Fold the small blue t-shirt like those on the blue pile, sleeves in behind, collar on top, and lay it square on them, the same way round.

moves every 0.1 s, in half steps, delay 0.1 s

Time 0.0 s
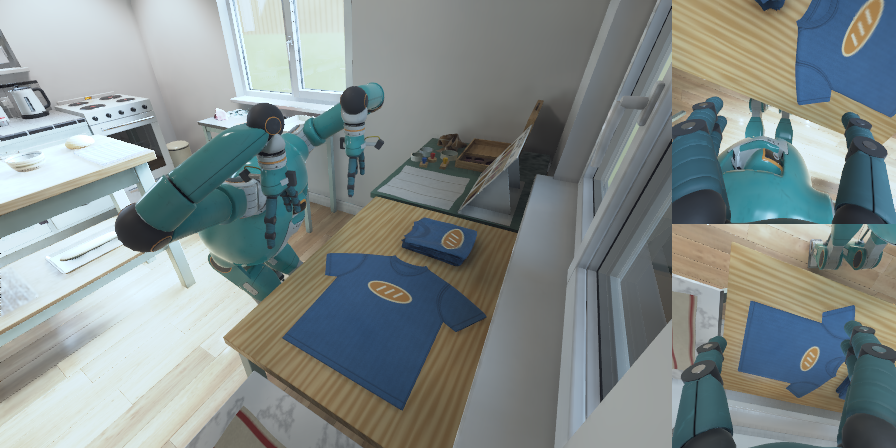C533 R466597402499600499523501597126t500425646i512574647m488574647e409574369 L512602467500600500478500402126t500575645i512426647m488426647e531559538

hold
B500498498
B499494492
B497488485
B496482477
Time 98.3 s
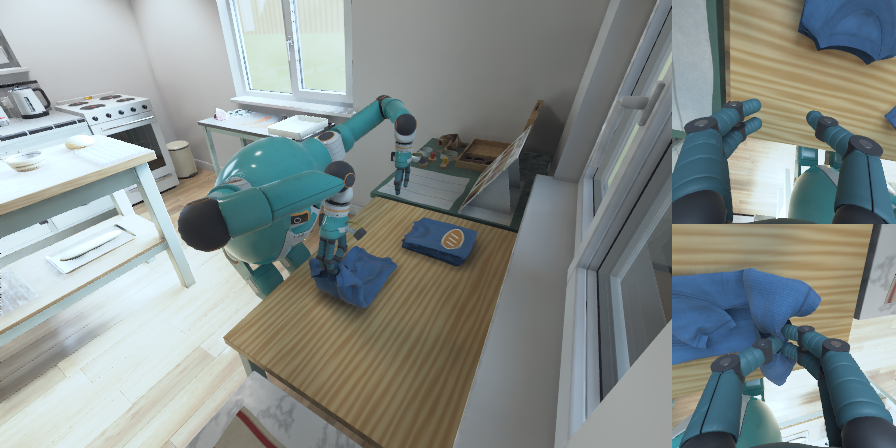C533 R493630400487597481445477420000t500491644i512504646m488504645e441571364 L557634513500600500458500409050t500534645i512467647m488467647e550579586

R526486540491500508500
R526486540491500506500e560476533
R525488542489500506500
R525490542489500506500e560474545
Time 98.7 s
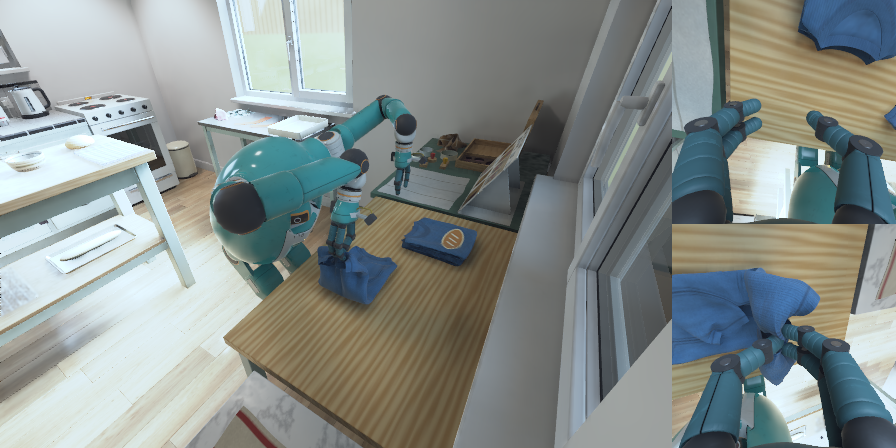C533 R499627408482595473447468422000t500491644i512504646m488504646e455567370 L557634512500600500458500409050t500534645i512467647m488467647e550579586

R527494541489500508500e555470548
R526496540491500506500e553476548
R526502540491500506500e552488545
R524508538491500506500
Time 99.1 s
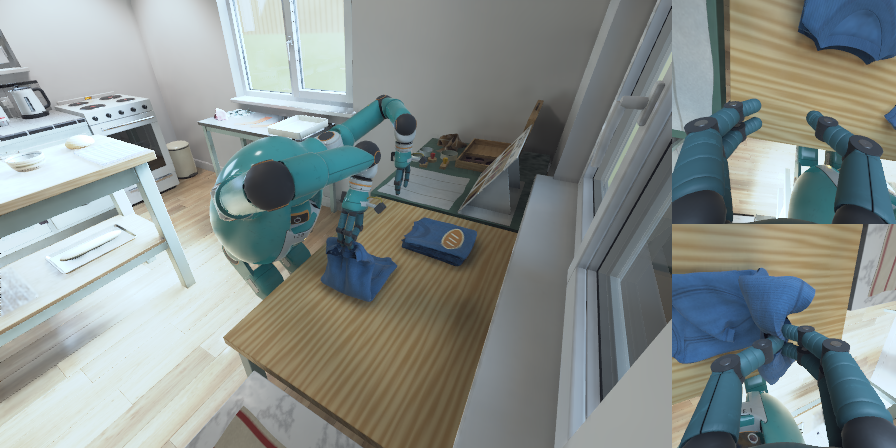C533 R505626418476591465449458425000t500491644i512504646m488504646e471561382 L557634513500600500458500409050t500534645i512467647m488467647e550578586

R524516538493500506500
R526520540493500504500e547496550
R526524538493500504500e542488557
R524524538493500506500e542496555
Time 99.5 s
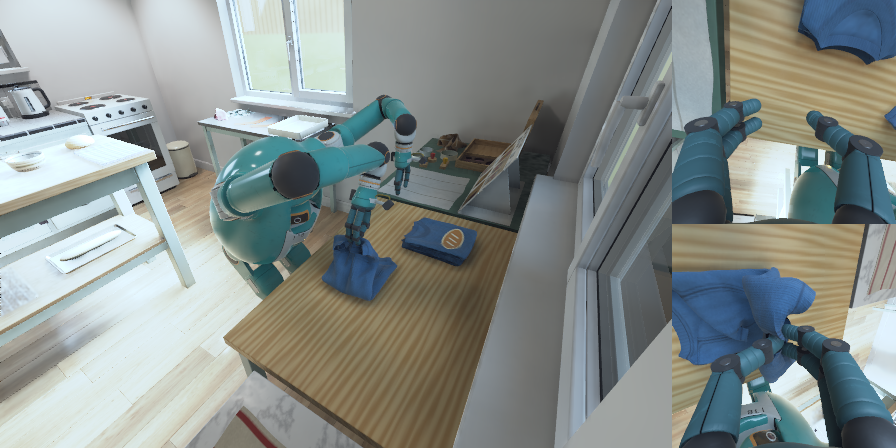C533 R510630426473587460451451428000t500491644i512504646m488504645e481560393 L557634513500600500458500409050t500534645i512467647m488467647e550578586

R522528536493500506500e543510548
R521530532493500506500
R518530529495500503500
R518530527495500503500
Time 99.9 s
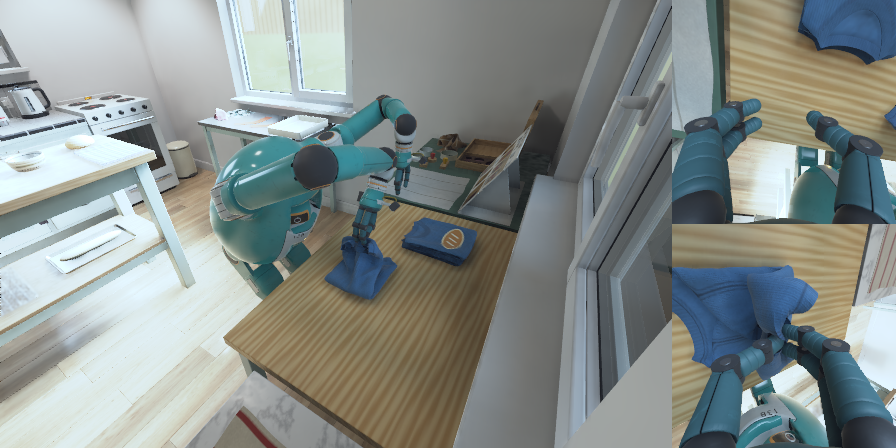C533 R514635433469584456453446430000t500491644i512504646m488504646e488562401 L557634513500600500458500409050t500534645i512467647m488467647e550578586

R517532525
R517534525496500503500
R515536525496500503500
R515540523496500501500
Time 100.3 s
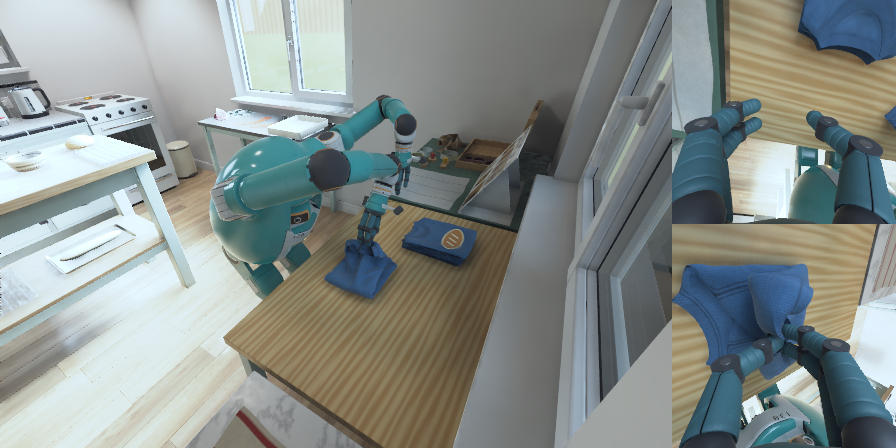C533 R518642438467582453454443432000t500491644i512504646m488504645e494567408 L557634513500600500458500409050t500534645i512467647m488467647e550578586

R515542522496500501500
R512542520496500503500e521516543
R510540518496500503500e515504546
R509534514e513510532
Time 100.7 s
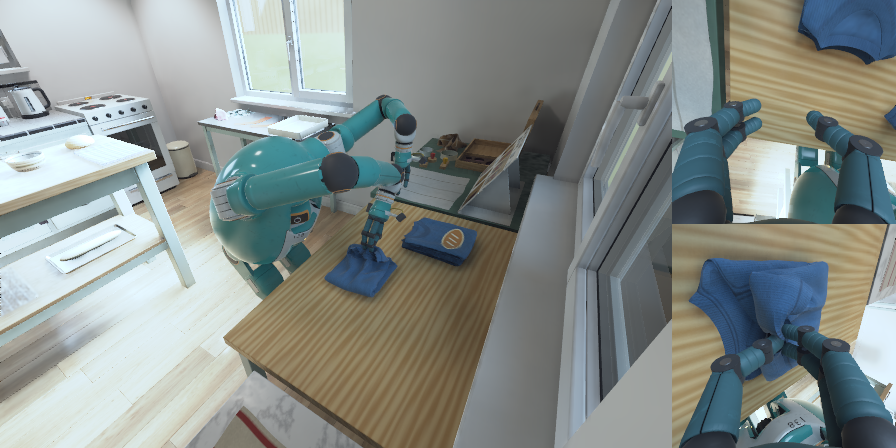C533 R521652443465580450455440434000t500491644i512504646m488504645e500573418 L557634513500600500458500409050t500534645i512467647m488467647e550578586

R506528509498498500500e510516518
R505520505
R503510504
hold
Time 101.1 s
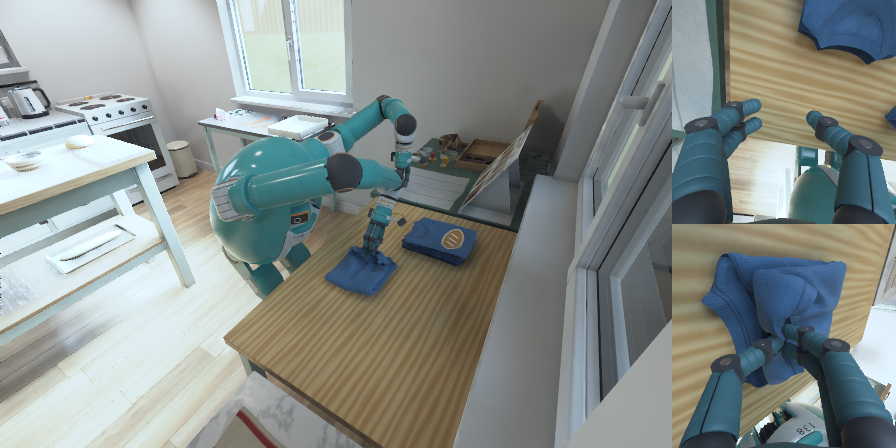C533 R522657445466579449456439434000t500491644i512504646m488504645e502575421 L557634513500600500458500409050t500534645i512467647m488467647e550579586

hold
hold
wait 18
R500498498504502497500t500528482m500477487
R500496498507502494500t500518489i500487492m500488493
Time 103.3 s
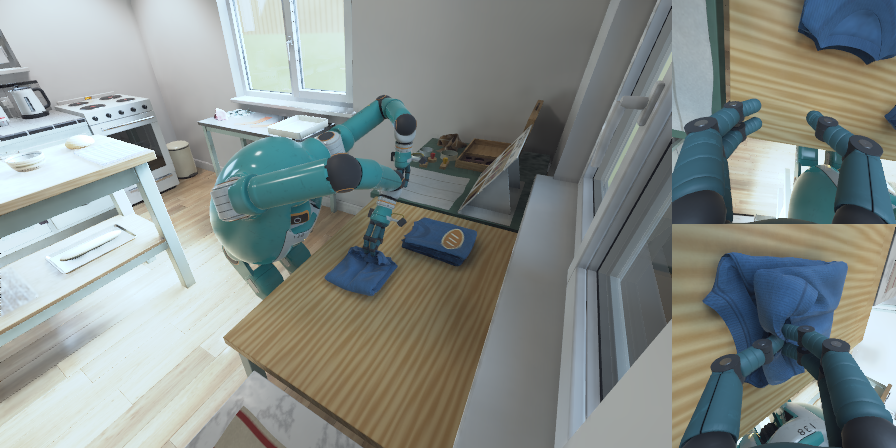C533 R522657445466579449456439434000t500491644i512504646m488504646e502575421 L557634513500600500458500409050t500534645i512467647m488467647e550579586

R500494498509500494500t500496498i500509499m500509499
R500494500511500494500t500480501i500524500m500524501
R500494500511500494500t500476502i500526501m500527501
R500494498509500492500
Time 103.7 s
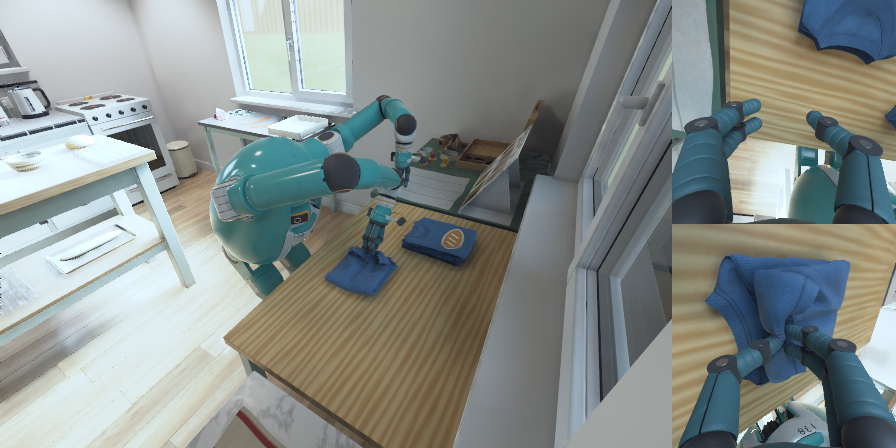C533 R522656445469584456452446430018t500481644i512517646m488516646e499573415 L557634513500600500458500409050t500534645i512467647m488467647e550579587

R498496498509500492500t500492501i500509501m500509501
R500496498511500494500i500502500
R500496498511500494500
R500494498511500494500
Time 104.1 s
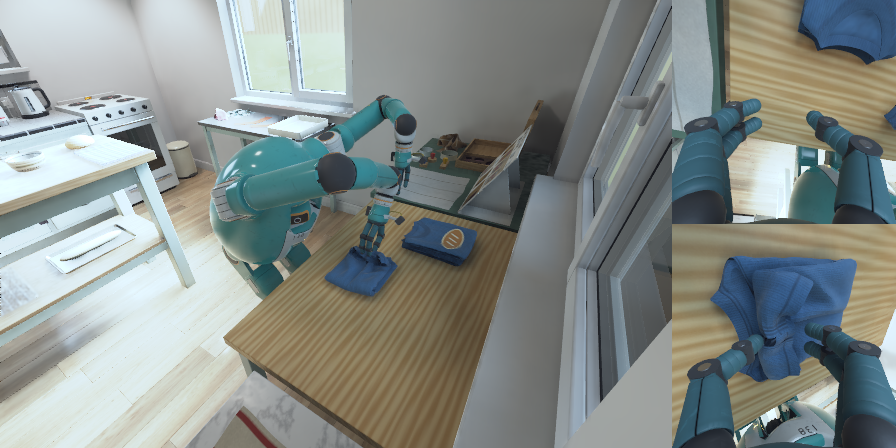C533 R522655444473588461450453427045t500468646i512531647m488531647e498571412 L557634513500600500458500409050t500534645i512467647m488467647e550579587

R500494498509500492500
R500494498509500492500
R500486500509500494500
R500474500509500494500
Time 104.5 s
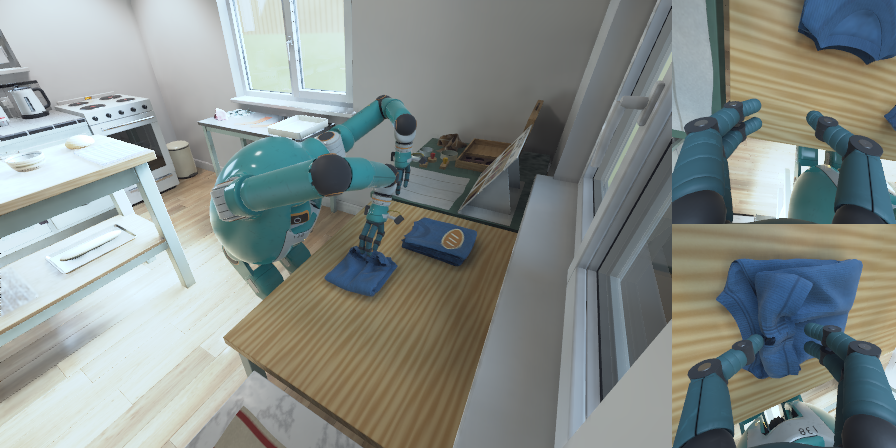C533 R522654444479592468448461424045t500468646i512530646m488530647e495570407 L557634513500600500458500409050t500534645i512467647m488467647e550579587

R498460498513500491500
R495450497514500491500
R495450495516500491500
R494456489516500491500e459474459
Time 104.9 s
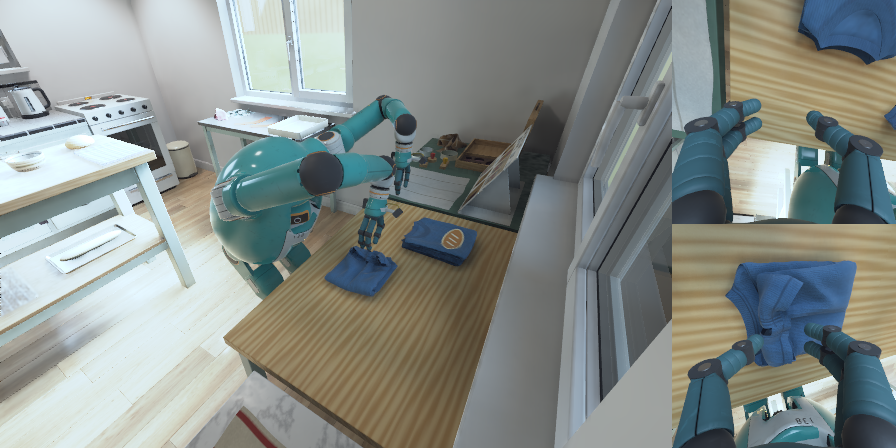C533 R521644444485596478445473421045t500468646i512530646m488530647e487564398 L557634513500600500458500409050t500534645i512467647m488467647e550579587

R483466477513500491500
R472472463509500494500
R461476447507500496500
R452478434505500497500
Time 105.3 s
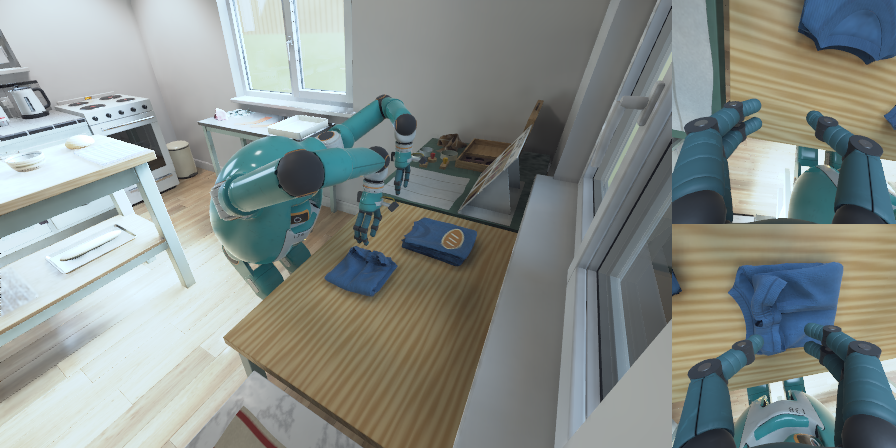C533 R518638440490598486444483419045t500468646i512530646m488530647e480561390 L557634513500600500458500409050t500534645i512467647m488467647e550578587

R444482424505500497500
R439486419505500497500e399502433
R439488419505500497500e392506438
R441492422505500497500e391514445
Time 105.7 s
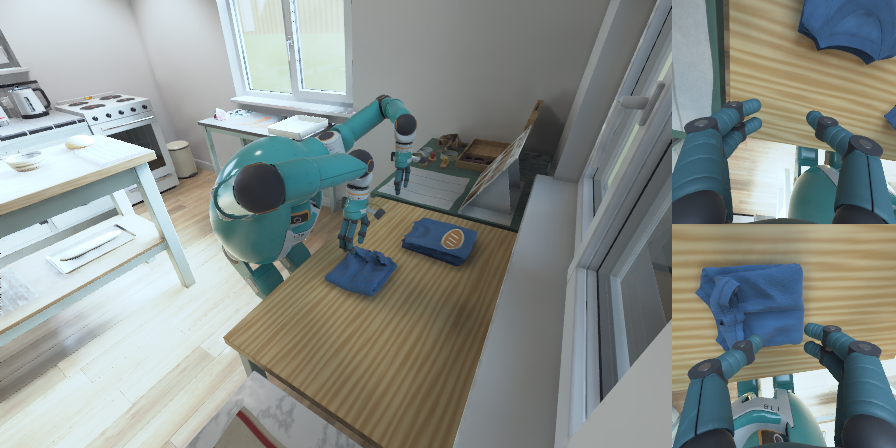C533 R505633422494599491444489418045t500468646i512530646m488530647e455561373 L557634513500600500458500409050t500534645i512467647m488467647e550579587

R444496426505500497500e397520456
R447500431504500497500e403522467
R448500435e409522476
R449500439502500500500e411524481
